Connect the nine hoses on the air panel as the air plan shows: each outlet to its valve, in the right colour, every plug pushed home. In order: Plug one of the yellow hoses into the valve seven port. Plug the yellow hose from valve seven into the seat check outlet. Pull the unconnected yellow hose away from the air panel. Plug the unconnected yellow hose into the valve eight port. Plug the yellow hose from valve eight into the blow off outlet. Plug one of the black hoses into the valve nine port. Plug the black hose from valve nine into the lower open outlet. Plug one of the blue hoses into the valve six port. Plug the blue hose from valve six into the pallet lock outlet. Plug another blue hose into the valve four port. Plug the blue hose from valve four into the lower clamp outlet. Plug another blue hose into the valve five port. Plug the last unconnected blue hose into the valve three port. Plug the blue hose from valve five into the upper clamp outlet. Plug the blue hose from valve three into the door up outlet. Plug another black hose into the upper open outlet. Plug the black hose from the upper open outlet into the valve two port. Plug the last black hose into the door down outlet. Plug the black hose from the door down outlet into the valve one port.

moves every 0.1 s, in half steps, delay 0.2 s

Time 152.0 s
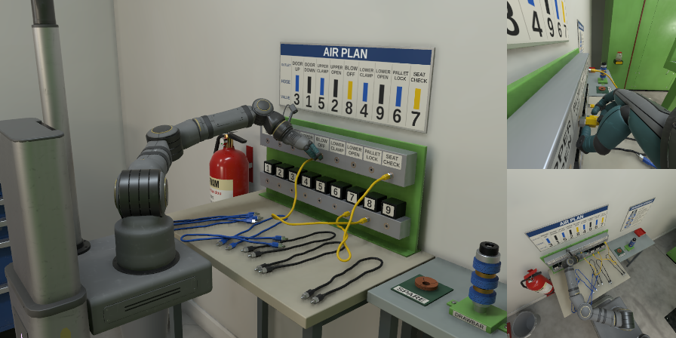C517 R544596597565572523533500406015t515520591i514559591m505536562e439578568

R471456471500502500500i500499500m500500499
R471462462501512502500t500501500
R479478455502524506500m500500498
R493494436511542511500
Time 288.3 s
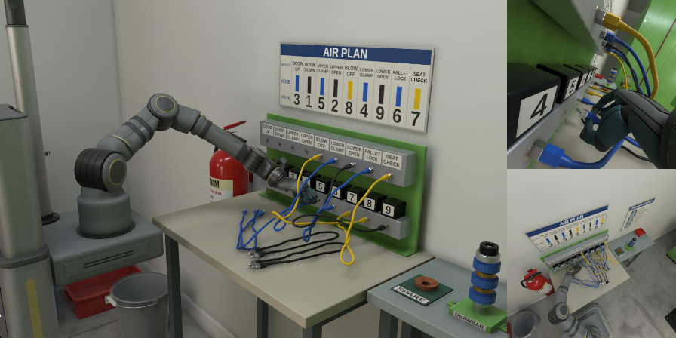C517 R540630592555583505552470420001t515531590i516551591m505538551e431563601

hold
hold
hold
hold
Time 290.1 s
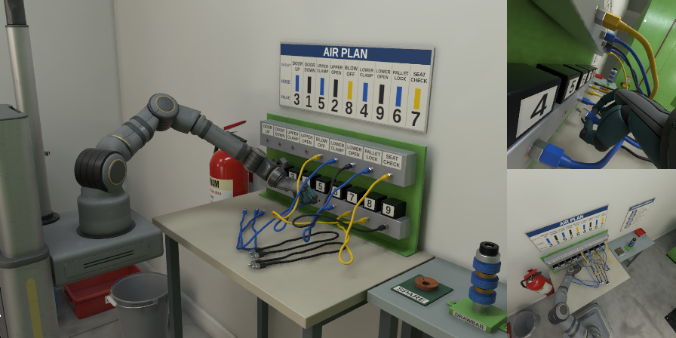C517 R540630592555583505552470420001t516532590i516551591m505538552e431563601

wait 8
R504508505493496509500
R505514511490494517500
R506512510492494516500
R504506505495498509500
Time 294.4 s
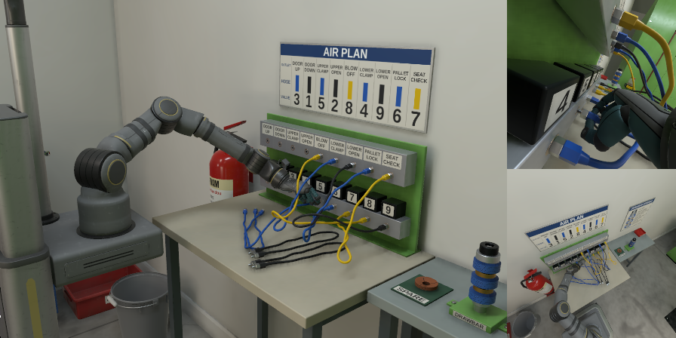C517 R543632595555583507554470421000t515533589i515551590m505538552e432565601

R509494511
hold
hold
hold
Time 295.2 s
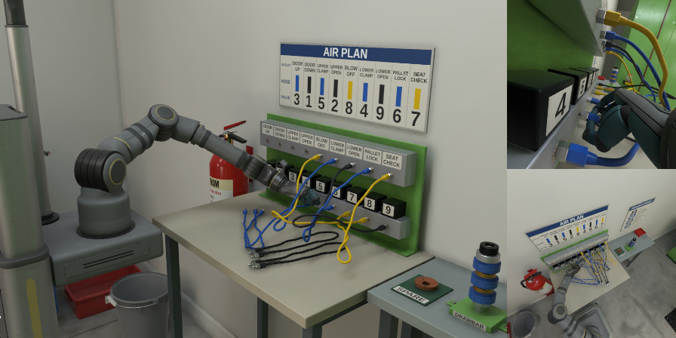C517 R544632596566575511547471417000t512533589i515551591m505538552e429571605

R511492515t507521484i505479485
Rt507523482i505477483
hold
hold
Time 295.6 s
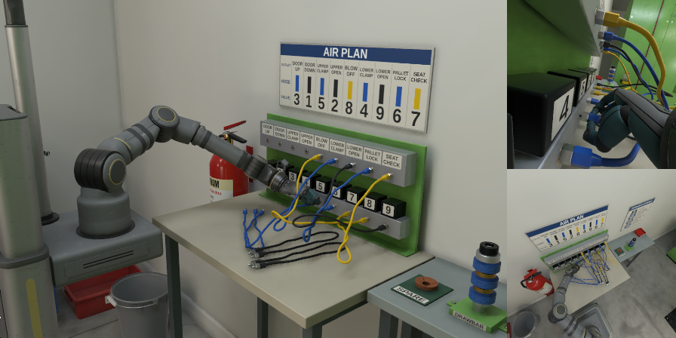C517 R544632597567573509544471415000t511533589i515552591m505539552e430572605

hold
R506494515501502497500
R507494517502504495500
R508494518502506495500
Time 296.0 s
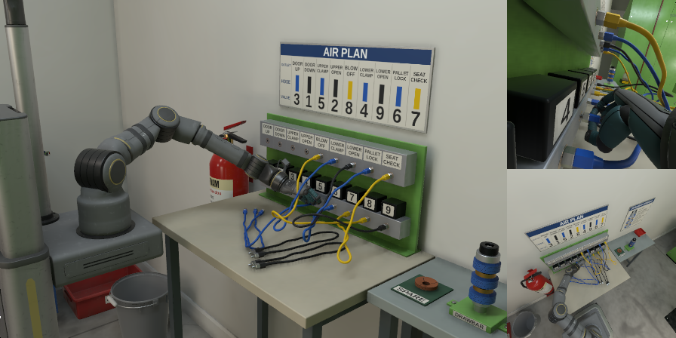C517 R544632597567573509543471415000t509534589i515551591m505539552e430572605

R507494517502506495500
hold
hold
hold
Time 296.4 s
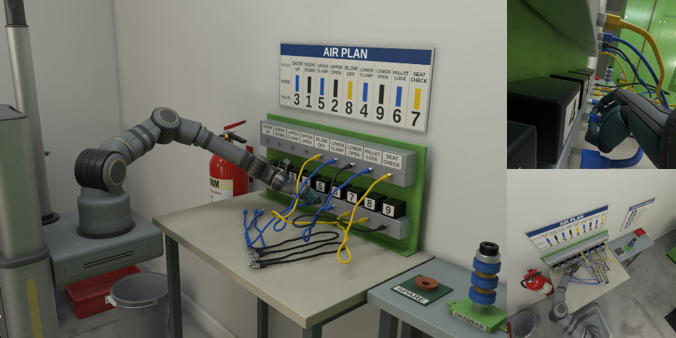C517 R545631598569572507539471413000t509534589i515551591m505539552e431574605

R502498506t508518488i504481488
R502500499500500500500t503507497i501493497
R501502497t500499500i500501500
Rt500499500
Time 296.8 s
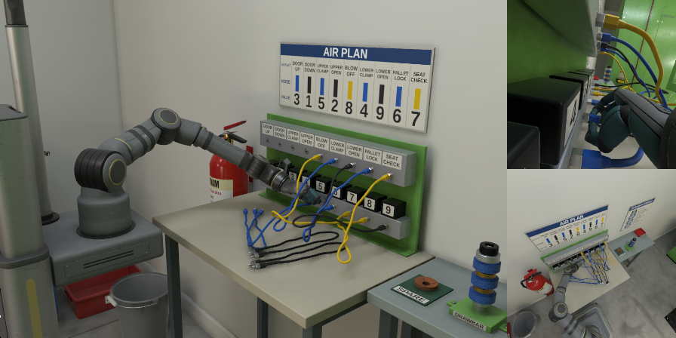C517 R545631598570571507538471412000t509533589i515551591m505539552e431574605

Rt500498500i500501500
Rt500498500i500502500
R496498495t501492500i499505500m500500502
R486492488t504489500i499508499m500500504
R473482477t504492501i499504500m500499505
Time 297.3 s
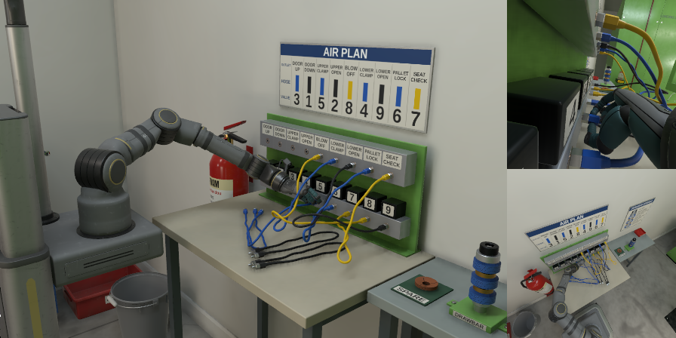C517 R545631597570571506538470412004t508530590i515554592m505538552e431574605

R461472473t504497501i500499500m500499507
R440468486m500499506
R421466507
R402472519t501500500
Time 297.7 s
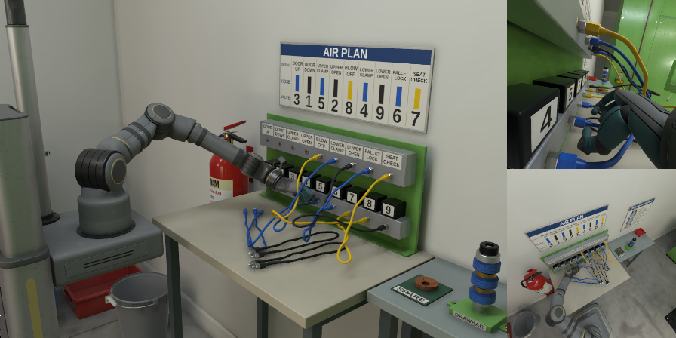C517 R540628594570571506538471412014t513521591i514558592m505537559e427570607

R397476517499500503500e400472509
R417476509499492507500e415468499
R446472505498482516500e447450481
R467470509492468532500e485414450
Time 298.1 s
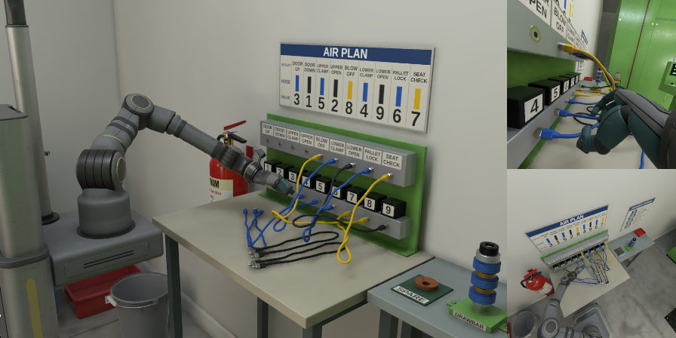C517 R522623597569572507539471413013t514521591i514557592m505537562e411564609

R476470521484458546500
R476474532478452551500
R478476540476446547500
R473482544478440540500
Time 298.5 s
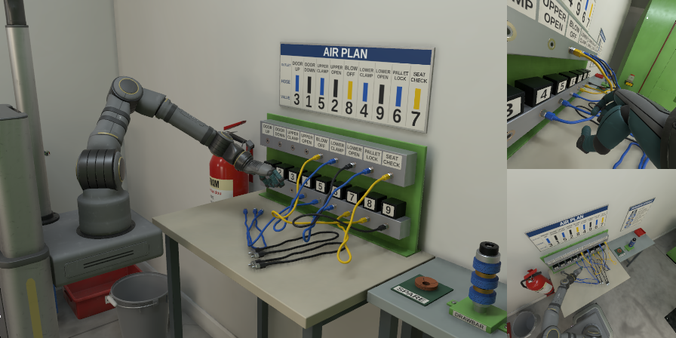C517 R515619600551585514561476424013t514521591i514557592m505537562e405551602

R470488547483434533500
R465500545496430526500
R462512540506430519500
R459526530515434515500
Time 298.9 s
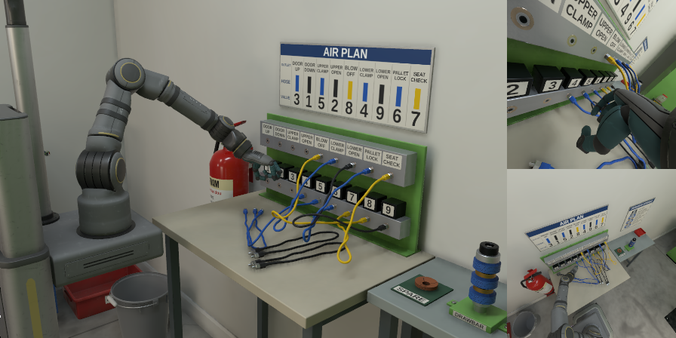C517 R509616608523596516589486456013t514521591i514557592m505537562e411536585

R455540523521440513500
R452554509517452510500
R449568498514466507500
R450574489507480506500
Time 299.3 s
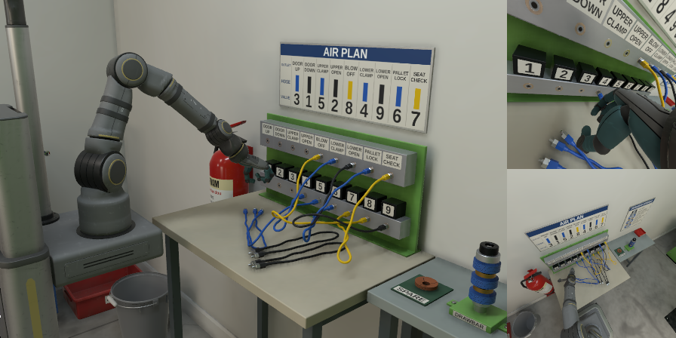C517 R501622614504595530600497494013t514521591i514557592m505537562e416531572

R459566485
R475544487
hold
hold
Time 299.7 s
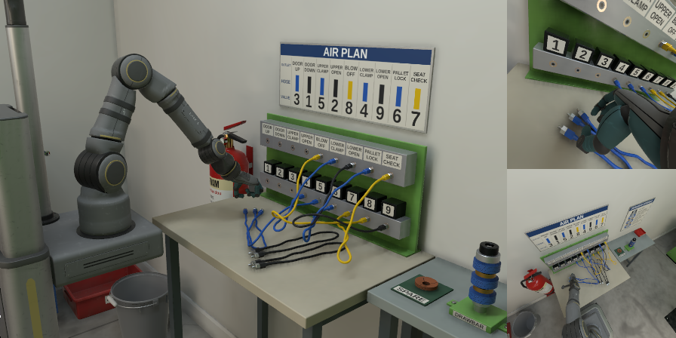C517 R492633613498594534600500506013t514521591i514557592m505537562e419532572

hold
R497520508502500490500
R494536516501500478500
R494546522502500469500
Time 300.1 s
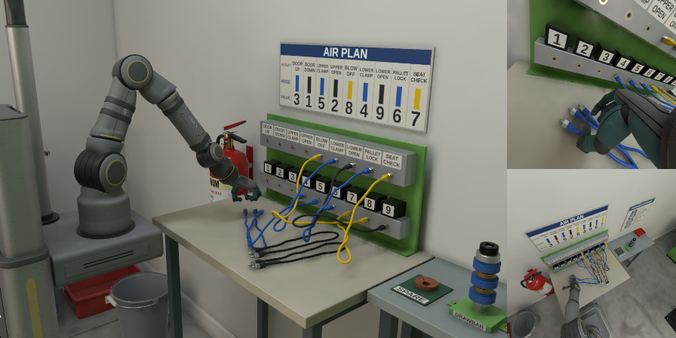C517 R491635612498594534600500506013t514521591i514557592m505537562e419532574

R499544522501500467500
R501540513501500476500
R500534504
R500522500
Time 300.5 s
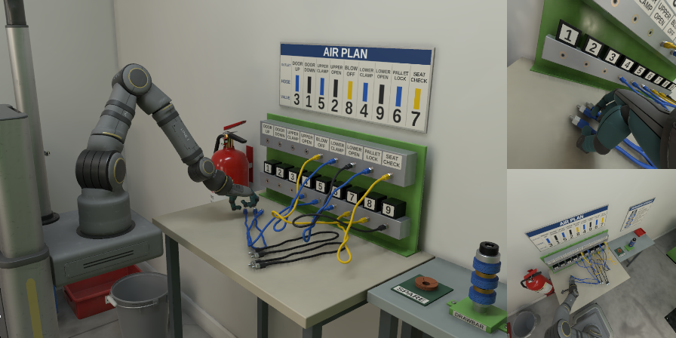C517 R491643616514593535598482506013t514521591i514557592m505537562e414540590

R498512501
R494506500501498502500
R489508500500496506500
R485508500498492516500
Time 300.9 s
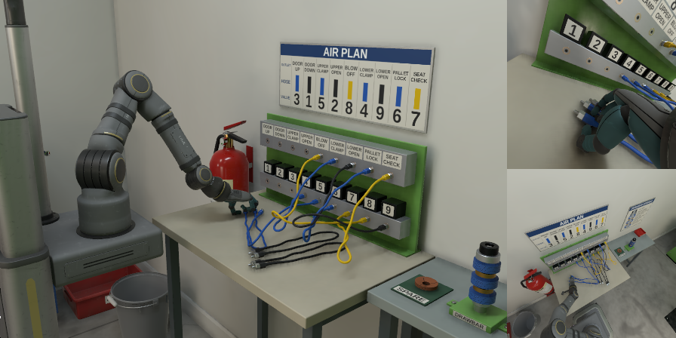C517 R491646616517592535598479506012t514522590i514557592m505537562e413546596

R484508498497488525500t500497501
R486508497495486530500
R490508498495488530500
R495506498t499496502i500501500
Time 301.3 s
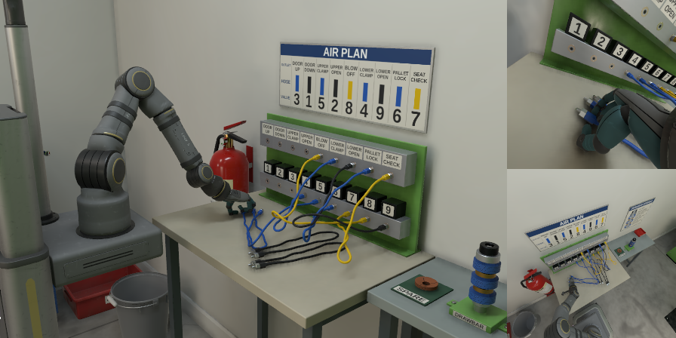C517 R488647616507593536599489512011t515523590i514557591m505537562e416543592

Rt498495502
hold
Rt498496502
hold
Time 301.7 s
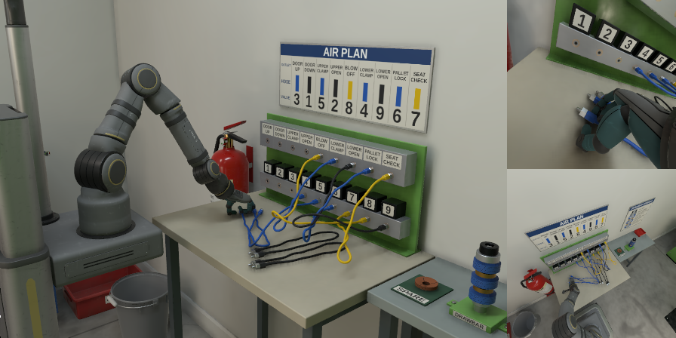C517 R487648616495594534599499516012t515522590i514557591m505537562e421539585

Rt499503500i500495499
Rt500512496i502487495m500500498
Rt502521490i504480489m500500497
R502502499t503523487i505480487
Rt503521489i504483490m500500497
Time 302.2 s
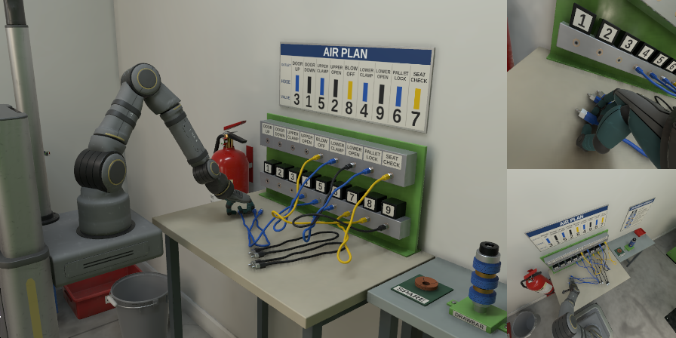C517 R486648616495594534599500516007t515525589i515552590m505537561e422539585

Ri504482490
Ri504482489m500500497
Rt502520487i504481488
Rm500500498
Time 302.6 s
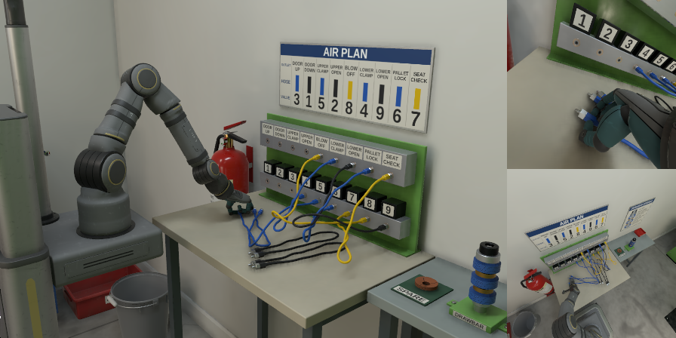C517 R486648616495594534599499516002t515529589i515550589m505537558e421539585

Ri504481487m500500498
hold
R502500499
R502494499m500501498
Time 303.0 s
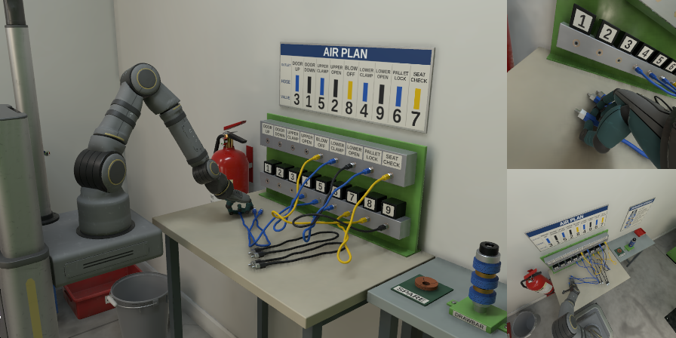C517 R486648616495594534599499516001t515530589i516550589m505537555e421539585

R502486499
R502478499t503518488i504482488
R506468498500508500500t502514491i503485491m500500499
R514462496500518500500t501510494i502488494m500501498
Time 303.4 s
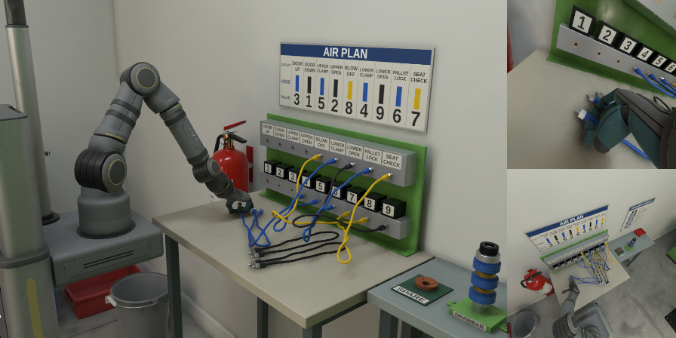C517 R486646616495594534599499516002t515530589i516550590m505538553e421538584

R526454494501534497500t500506496i501492496
R535448490501546497500m499500500
R540448487502556495500t501508495i502491494m500499501
R546454490501562493500t501511494i503489493
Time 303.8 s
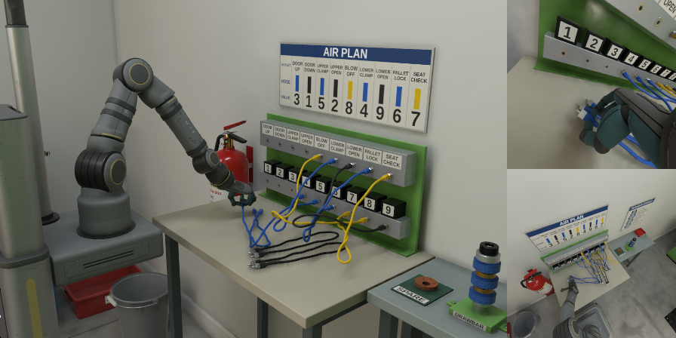C517 R489639615501594534600499502003t515529589i515550590m505539551e417536581

R553462493500564489500t501513493i503487492
R561468496499564487500t501516491i500485490m500500501
R565476499496564484500t503518488i498484488
R565486501492562482500t504520487i503481486
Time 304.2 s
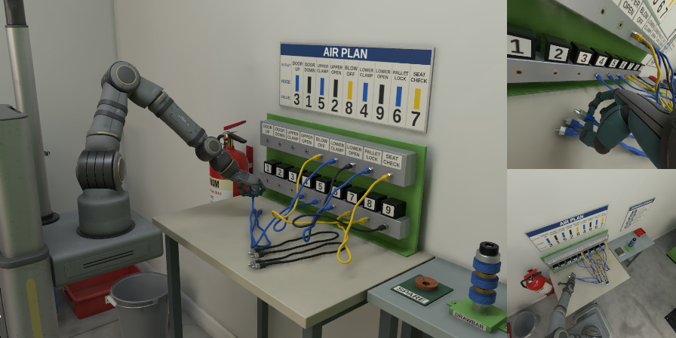C517 R498631613517593532593495465002t514529589i518550590m505538552e406539590

R565500505489560479500
R562512509486556478500t504523486i504478484e509638572
R552520511483548479500e524624551
R542522513484536483500e531606533
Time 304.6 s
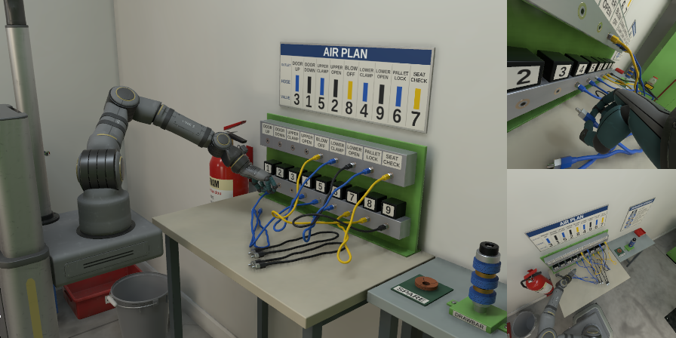C517 R510629613537591517572484433002t515530589i515550590m505538553e401558607

R535518516488522488500e533572517
R531512517t503522484i505477482e533542506
R520506511
R510502504t503519487i505480484m500500499
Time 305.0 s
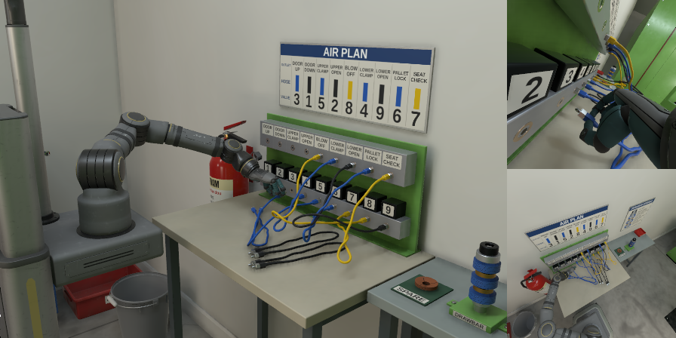C517 R518633615547588500554471421001t515530590i515550592m505538553e406578614

Rt502516491i503483488m500501498
Rt502511494i503486491
Rt501510495i502488492
Rm500499501
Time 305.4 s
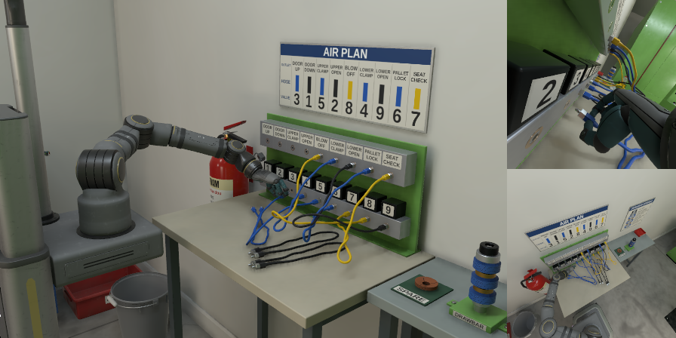C517 R520633616548588500554470421002t515530590i516550592m505539551e409580614

hold
R500498500
R500496500t503511493
hold
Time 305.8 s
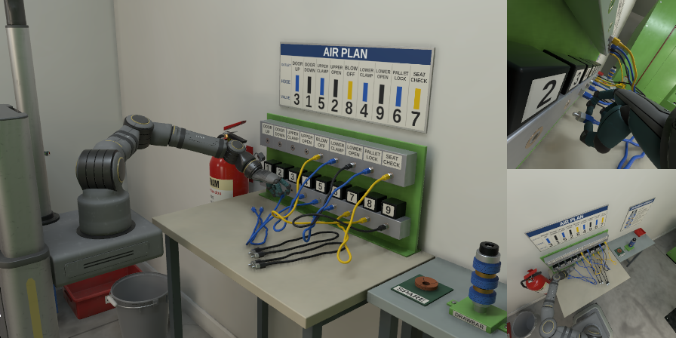C517 R520633616548588500554470421001t513529591i523548591m505538552e409580614

R501498497
Rt505512493
hold
hold
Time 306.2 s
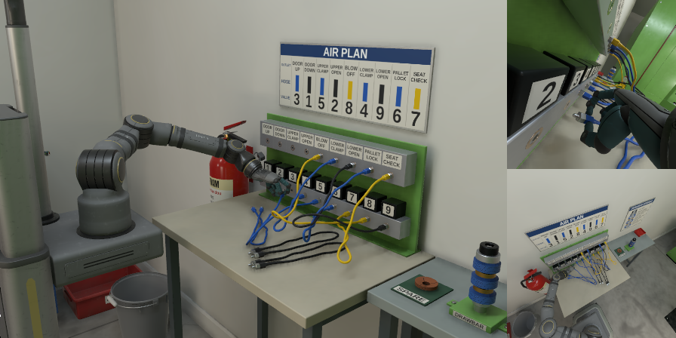C517 R520633616548588500554470421001t513529590i523547590m505538552e409579614

hold
R508502499503502497500t506512493i495489493
R516504498507506491500
R523504497507508486500
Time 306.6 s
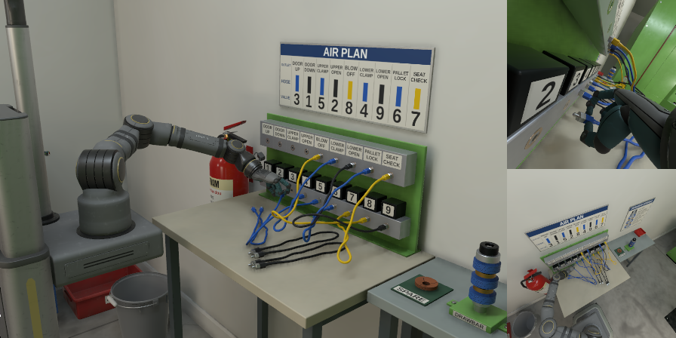C517 R520633616548588500554470421001t514529590i523548590m505538552e409579614

R522504495507508486500i501490494
R514502496505504491500
R507502497
Rt502512494i499488492
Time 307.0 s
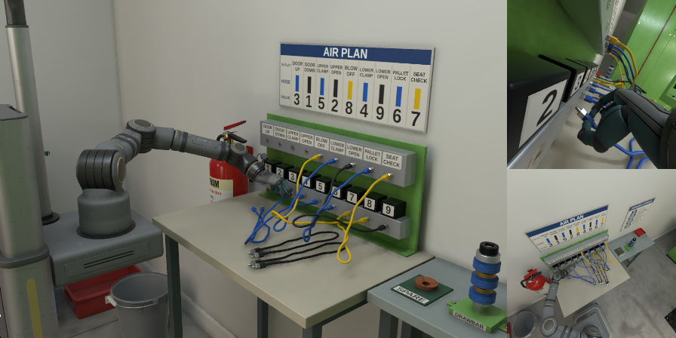C517 R524633616554584501548470418002t518529590i518549591m505538552e411583614

hold
hold
Ri502491495
hold
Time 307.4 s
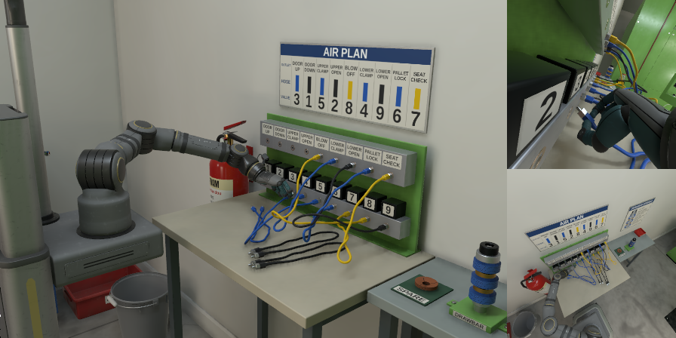C517 R524634616555583502548470417002t518528590i515549591m505538552e411584614

hold
hold
hold
R497498503498494505500t501512494i502490494
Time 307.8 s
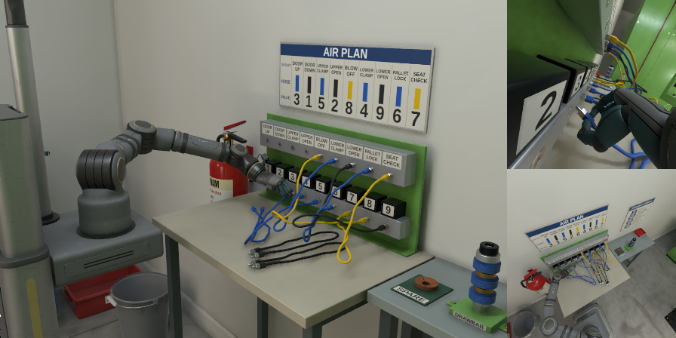C517 R524634616555584502548470417002t518529590i516549591m505538552e411584614

R492498506495488509500
R487498510492482512500
R487498510492482512500i499488492
R492498506495488509500
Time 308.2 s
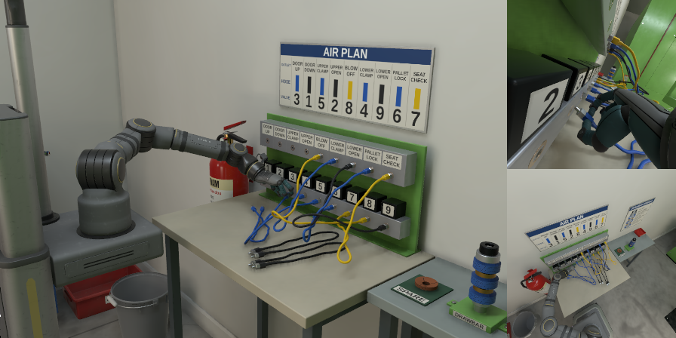C517 R523634617552585503553470420002t518529590i520549592m505538552e411582614

hold
Ri502490494
hold
hold
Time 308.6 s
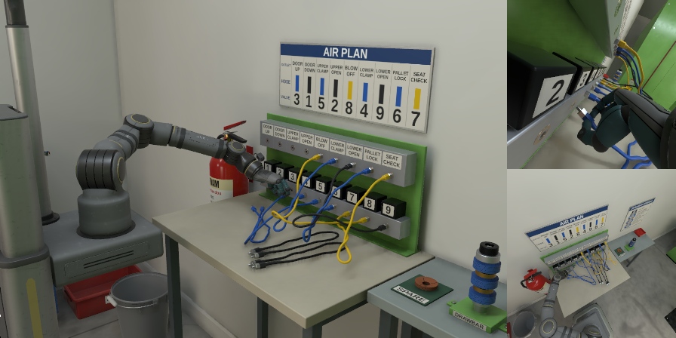C517 R522633618548588503559470425002t518529590i515549591m505538552e409579614

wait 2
R502500499
R503502501
R505502502
R505500502t500512494
R508498503
R508498503
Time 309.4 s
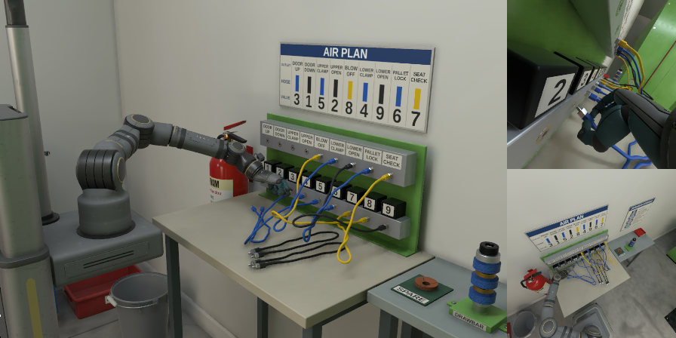C517 R522634618548588503559470425002t518529590i515549591m505538552e410579614

R508500503
hold
R503498501t501514492i503487492m500500501
R503494501t501517490i503485490
